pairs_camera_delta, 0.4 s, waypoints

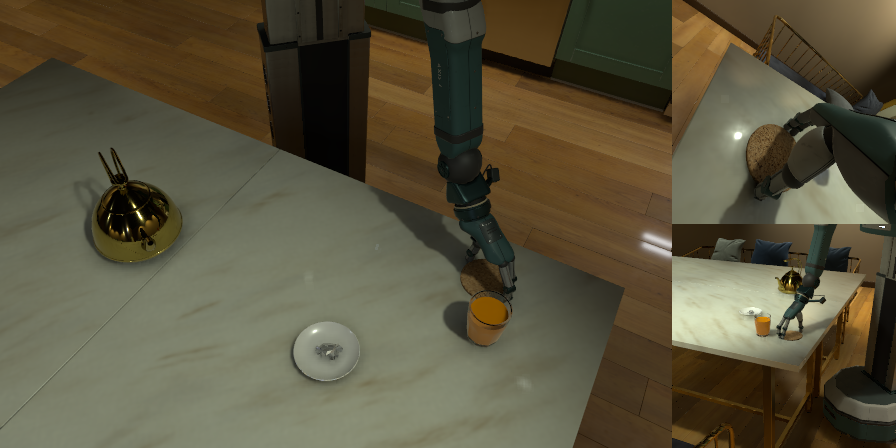R 290 97 1107, 1 67 74, 50 64 -59, 93, tips 15 -5 124, 21 103 125, 4 103 125. Camera 909, -1 -67 -75

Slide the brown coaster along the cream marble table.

position x=-41 y=-41 z=+39 rotation rx=+0.3 ry=+0.7 rz=+0.8 grip=-4 thumb thumb_x=+0 thumb_y=+3 thumb_z=+0 index index_x=+0 index_y=-1 index_z=+0 middle middle_x=+0 middle_y=-2 middle_z=+0
